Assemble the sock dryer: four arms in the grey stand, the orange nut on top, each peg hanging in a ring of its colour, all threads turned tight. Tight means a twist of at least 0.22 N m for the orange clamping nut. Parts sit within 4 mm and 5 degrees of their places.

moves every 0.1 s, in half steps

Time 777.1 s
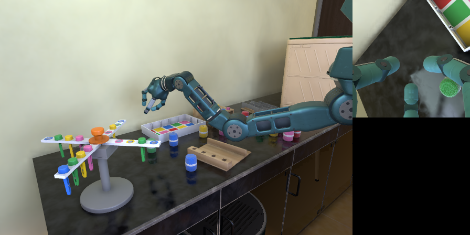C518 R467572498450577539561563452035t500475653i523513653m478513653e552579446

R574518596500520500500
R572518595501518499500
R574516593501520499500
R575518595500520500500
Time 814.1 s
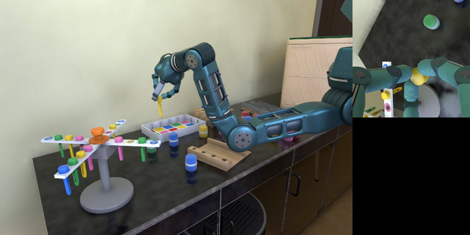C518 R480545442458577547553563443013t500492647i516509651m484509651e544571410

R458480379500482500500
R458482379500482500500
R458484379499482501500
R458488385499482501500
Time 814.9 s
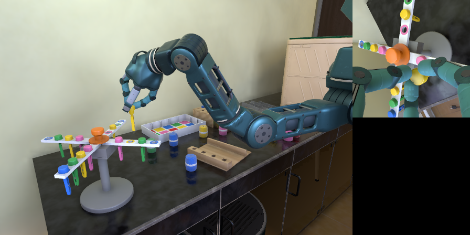C518 R464541401449578537563563455013t500492647i516509651m484509651e547557387

R490502470500496500500
R493502479500496500500
R494500483
hold
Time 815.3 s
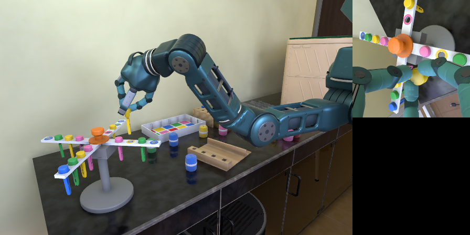C518 R462542396448578536564563456013t500492647i516509651m484509651e547555385

R500500497
hold
hold
R496512516
R493522530t500501499i485491492m514492492
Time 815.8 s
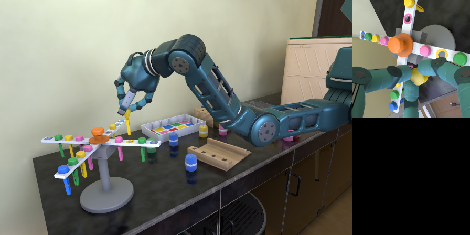C518 R462542397448578536564563456013t500492647i516509651m484509651e547556385

R494528533499500499500m515491491
R496528521t500501499i484491491
R499524510
R501522501
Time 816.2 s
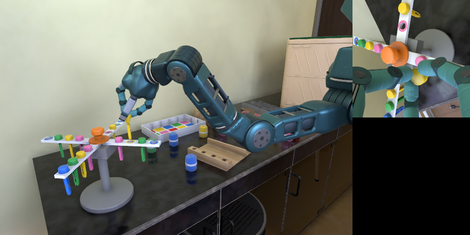C518 R461548402449578535564562456012t500493646i516509651m484509651e546561388

R500520500
R500520500
R500514500
R501504501
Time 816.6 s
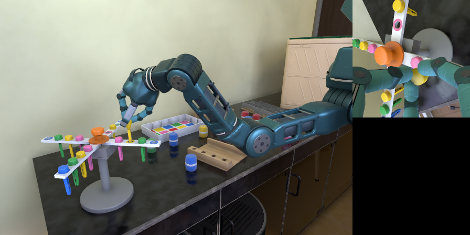C518 R461552402449578535564562456012t500493646i516509651m484509651e547565388

hold
hold
R500522500
R500542500
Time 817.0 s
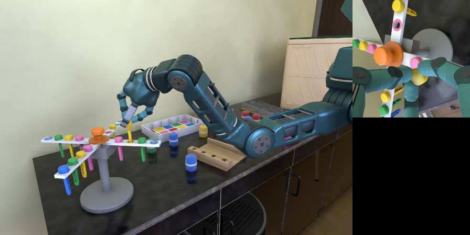C518 R461553402448578535564563456012t500493646i516509651m484509651e547566388

R500552500
R500544500
R500534500
R500526500
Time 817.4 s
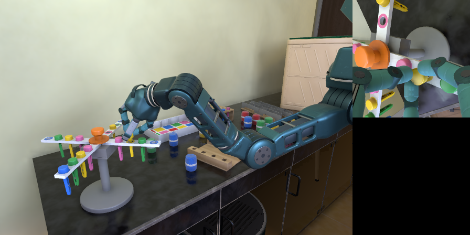C518 R461563402448578535564563456012t500493646i516509651m484509651e549574389

R499522501
R497522500
R496528501
R496528501
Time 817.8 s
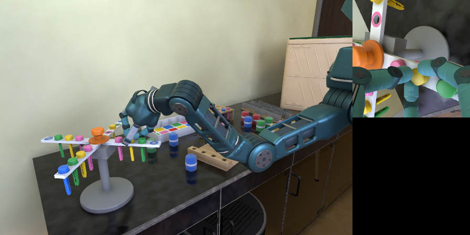C518 R461566402448578536564563456012t500493646i515509650m485509650e549576389

R496524501i485491492
hold
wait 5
R496512501
R499502501
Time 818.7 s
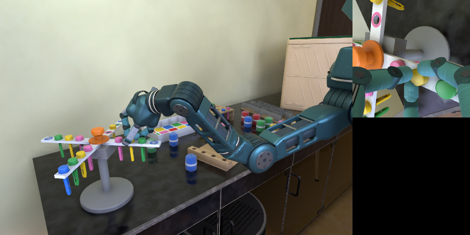C518 R461566402448577535564563456012t500493646i515509650m484509650e549577389

R499500501t500496502i490494495m510494495
Rt500488505i499500500m501500500
Rt500483506i506503502m494503502
R500502500t500486504i507504502m493504502
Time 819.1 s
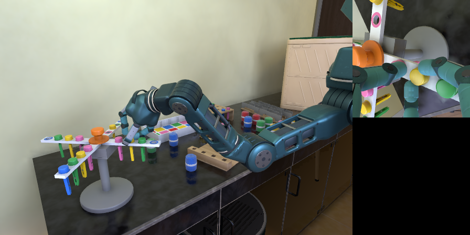C518 R461566402448578535564563456022t500482651i517510651m483510651e549576389

Ri507504502m493504502
Ri504502501
Ri501501500m493504502
R500502497m493504503
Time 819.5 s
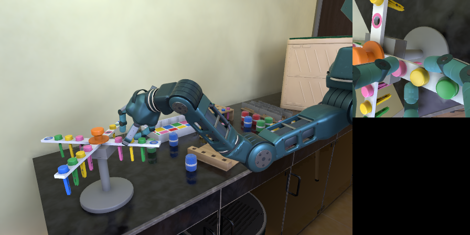C518 R461566402448578535564563456033t500474652i523513653m480511651e549576389

R500484497m492504503
R500464503
R503450523500502500500m498501500
R509448551500506500500m503498499
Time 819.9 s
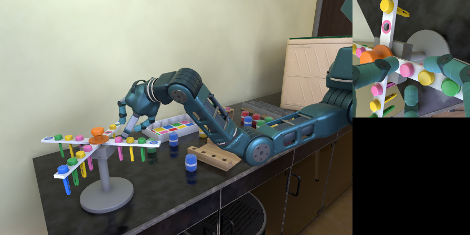C518 R462558405449578536564562455038t500474652i523513652m474515653e548571390

R513466585500510500500
R516488613500512500500
R519510627500514500500
R519518627500514500500
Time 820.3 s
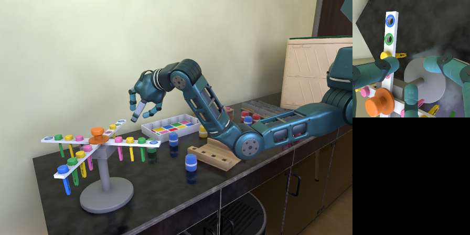C518 R466557429452578540560563450036t500474652i523513652m477513653e545573401

R522520624500514500500
R523520623500514500500
R526522623500514500500
R528522624500512500500
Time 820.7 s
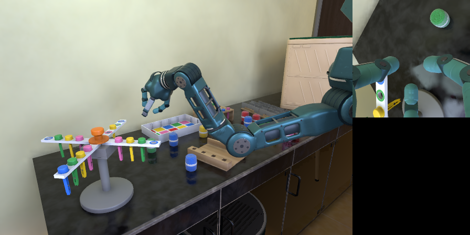C518 R472561454456578545554562444036t500474652i523513652m477513653e546579416

R529522623500512500500
R532520620501512501500
R535520620501512501500
R537520620500512500500
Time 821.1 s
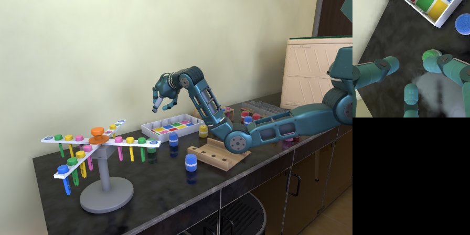C518 R479565480460578548549563440036t500474652i523513652m477513653e549584431

R542520618500512500500
R545520618500512500500
R546522617501510499500
R547522615501510499500
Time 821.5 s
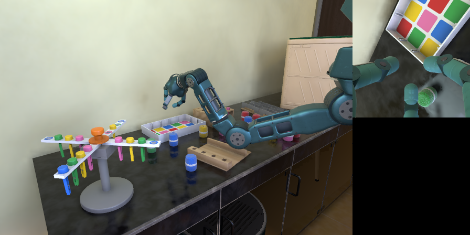C518 R490570505465578551545562436036t500474652i523513652m477513653e555587445

R552520614500510500500
R554518611501510501500
R560520611501510501500
R560522611500510500500
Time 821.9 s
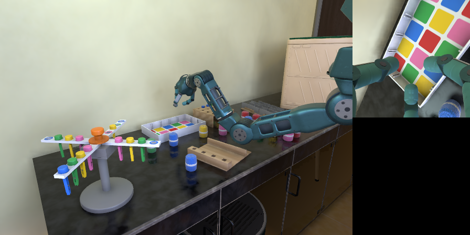C518 R502574528468578554540563433036t500474652i523513652m477513653e563589458

R561522609500510500500
R563522608500510500500
R567522606501510501500
R568522605501510501500
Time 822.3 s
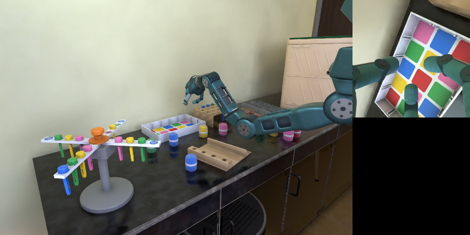C518 R516579551472578556534563430036t500474652i523513652m477513653e572589469

R570522603500510500500
R568522602500510500500
R564522595503510500500
R558520584503508500500
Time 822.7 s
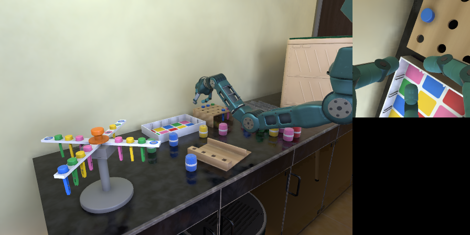C518 R531584571476578558530563428036t500474652i523513652m477513653e581586479

R546516567500506500500
R535512550500506500500
R525508535
R517506525501502501500
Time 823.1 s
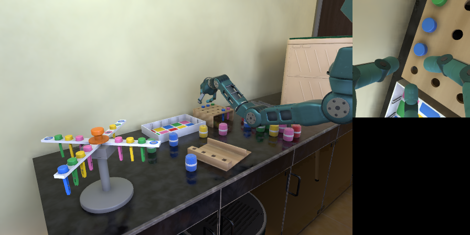C518 R538586581478578559527563427036t500474652i523513652m477513653e586582483

R513504518501502501500
R509502514500502500500
R504500507
R503498503
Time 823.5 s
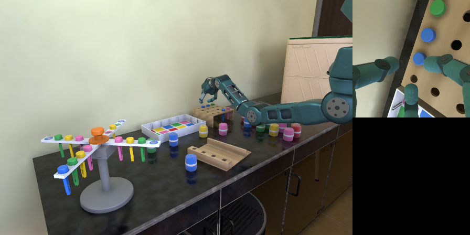C518 R540587583478578559526563427036t500474652i523513652m477513653e587581485

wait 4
R499500499
hold
R496500499
hold
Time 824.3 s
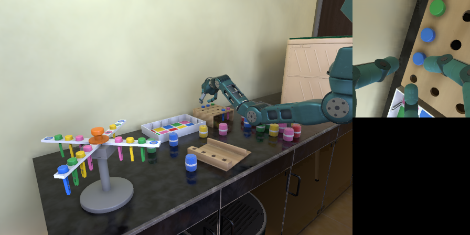C518 R540587583478578559526563427036t500474652i523513652m477513653e587581485

R499500499
hold
R499506507
R493518519
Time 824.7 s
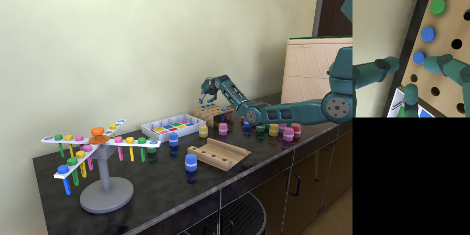C518 R539587584478578559526563427036t500474652i523513652m477513653e587581485

R492524528
R491526533
R493524527
R496526513
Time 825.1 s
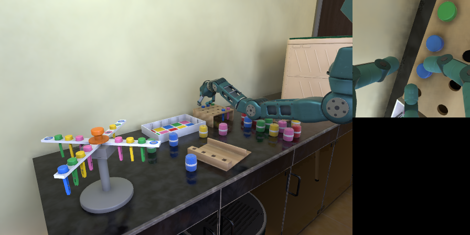C518 R538593590479578559527563427036t500474652i523513652m477513653e586574487

R499524504
R500520500
R500514500
hold
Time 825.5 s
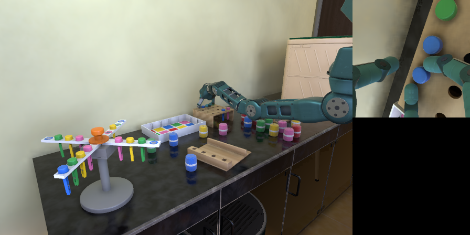C518 R537596590478577559526563427035t500474652i522513652m478513652e587575487

R501508501
hold
Rt500505500i496498500m505497500
Rt500511500i491495500m509495500
Rt500511500i491495500m509495500
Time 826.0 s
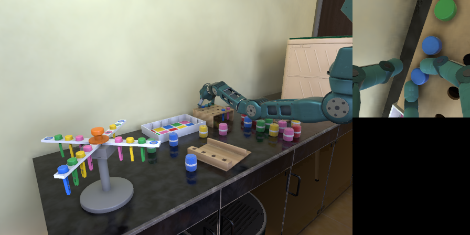C518 R537596590478578559526563427022t500482652i517510652m483510653e587575487

Rt500502499i497498499m504498499
Rt500503497i493496495m508495495
Rt500506495i487492492m514492491
Rt500508496i486492492m514492491
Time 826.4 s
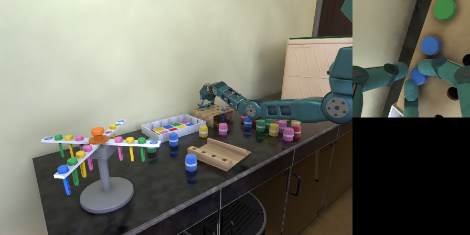C518 R538597590478578559526563427016t500488648i516509651m485509651e587575487

hold
R499500499t500502499
hold
hold
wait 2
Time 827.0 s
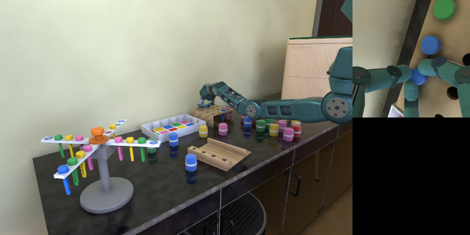C518 R537597590479578559526563427013t500491647i516509651m485509651e587575487

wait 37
R500498500
R500494500
R500492500
R500490500
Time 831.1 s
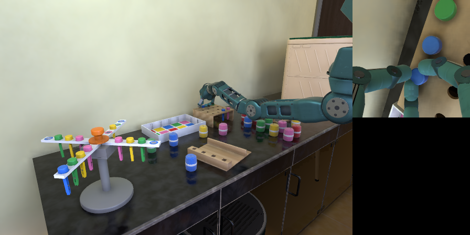C518 R537596590479578559527563427013t500491647i516509651m485509651e587575487

R501490501
R501488501
R501490499
R500490500
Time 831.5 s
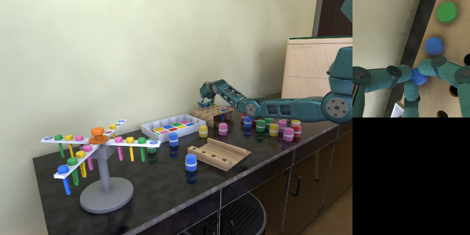C518 R538594590478578559526563427013t500491647i516509651m485509651e587574487

R500484500
R500470500
R501458499
R500450500
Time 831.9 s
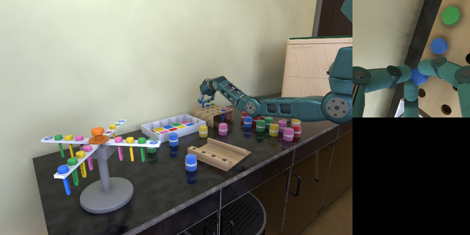C518 R538588590478578559526563427013t500491647i516509651m485509651e586572488

R500458500
R500480500
hold
hold
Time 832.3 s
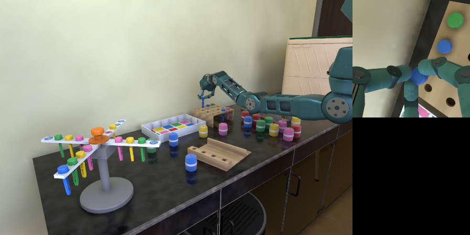C518 R538583590478578559526563427013t500491647i516509651m485509651e586568488

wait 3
R499500499
R499490499
R499470499
R493452493
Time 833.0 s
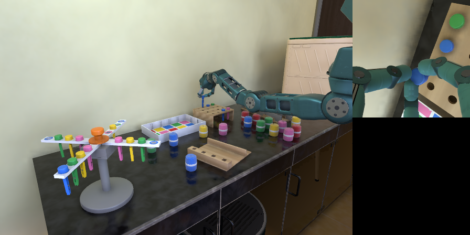C518 R537579590478578559526563427013t500491647i516509651m485509651e586567488

R480444478500496500500
R457444456500492500500
R431452433500488500500
R415462418500484500500
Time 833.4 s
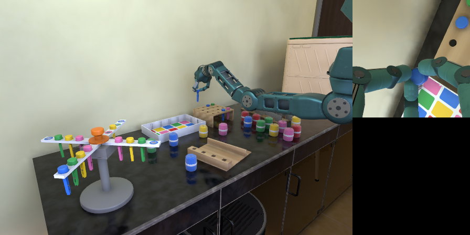C518 R526568580474578558531563429013t500491647i516509651m485509651e581564486

R411470411500484500500
R414474408500484500500
R416476408500482500500
R418478407500482500500
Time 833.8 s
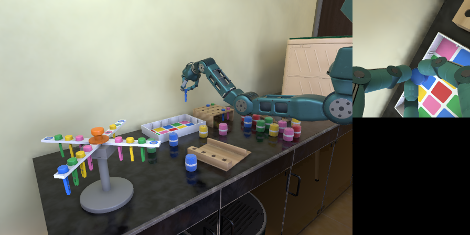C518 R507563561468577554540563434013t500491647i516509651m485509651e571566478

R418478404500482500500
R420478401500484500500
R422476400500484500500
R426476398500482500500
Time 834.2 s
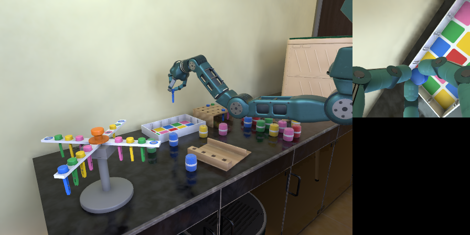C518 R490558540461577550548563439013t500491647i516509651m485509651e562566469

R427476394499482499500
R432478392499482499500
R434478389499482501500
R439478388499482501500
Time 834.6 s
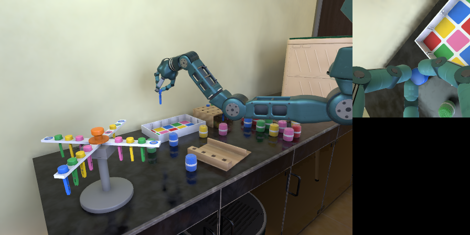C518 R475554517455578544555563445013t500491647i516509651m485509651e555563459

R443478386500482500500
R447478385500482500500
R451478383500482500500
R454478383500482500500
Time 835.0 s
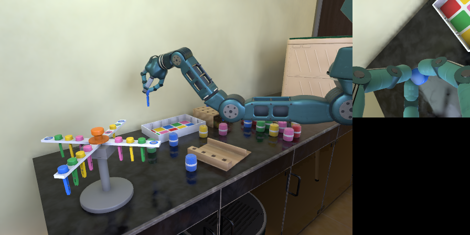C518 R463549493450578538562563453013t500491647i516509651m485509651e548561447

R455476382500482500500
R458478382500482500500
R461478379500482500500
R465480380499482501500
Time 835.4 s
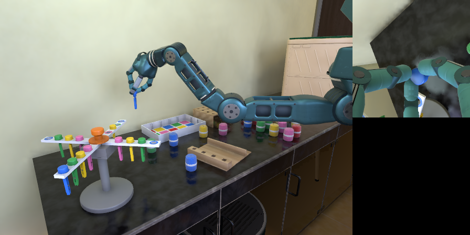C518 R454544468445577532567563462013t500491647i516509651m485509651e544557434

R470484387499482501500
R474488406500484500500
R480490428500488500500
R486494448499492499500
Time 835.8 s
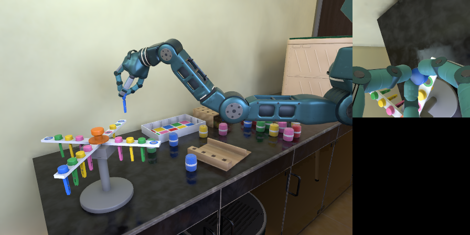C518 R448542449443578526571563469013t500491647i516509651m485509651e542553424

R491496463500494500500
R492496473500496500500
R495500482
R497498486499498501500
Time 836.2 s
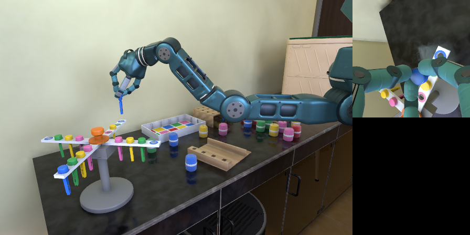C518 R447541444442578525572563470013t500491647i516509651m485509651e542551421

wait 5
R501500501
hold
R501500501
hold
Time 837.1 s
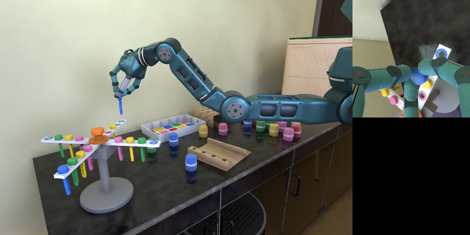C518 R447541443441577524572563470013t500491647i516509651m485509651e542552421

hold
R493512516i485491492m515492492
R486524529500500497500t500501499i484491491m516491491
R486530529
